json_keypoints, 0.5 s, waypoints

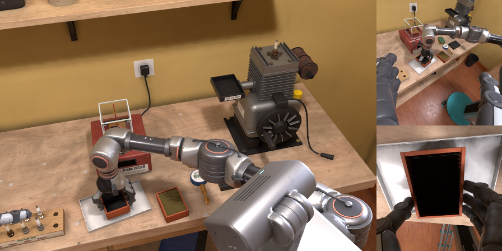R 650 82 929, 0 0 -100, -16 -99 0, 75, tips 0 -49 145, 23 44 146, 0 44 147, -23 44 147. L 454 377 1364, 34 -81 -48, -87 -46 16, 126, tips 0 76 145, 23 -74 147, 0 -74 147, -23 -74 147. Base. Camera -160 318 2012, 62 -41 -68, -56 -83 -1
{"right": {"points": [649.8, 82.3, 1049.4, 657.6, 129.1, 929.4, 642.0, 35.6, 929.4], "thumb": [0.0, -49.0, 144.8], "index": [23.0, 43.6, 146.4], "middle": [0.0, 43.6, 146.8], "ring": [-23.0, 43.6, 146.8]}, "left": {"points": [413.0, 474.0, 1421.4, 390.5, 343.3, 1375.0, 517.9, 411.1, 1352.2], "thumb": [0.0, 75.7, 144.9], "index": [23.0, -74.1, 146.5], "middle": [0.0, -74.1, 146.5], "ring": [-23.0, -74.1, 146.5]}, "base": [0.0, 0.0, 0.000]}

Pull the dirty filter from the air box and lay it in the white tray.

{"right": {"points": [650.1, 82.4, 1036.5, 656.6, 121.8, 916.5, 643.4, 43.0, 916.6], "thumb": [0.0, -32.5, 143.5], "index": [23.0, 34.6, 145.7], "middle": [0.0, 33.5, 145.7], "ring": [-23.0, 33.6, 145.7]}, "left": {"points": [413.0, 474.3, 1421.3, 390.5, 343.6, 1375.0, 517.9, 411.4, 1352.2]}}
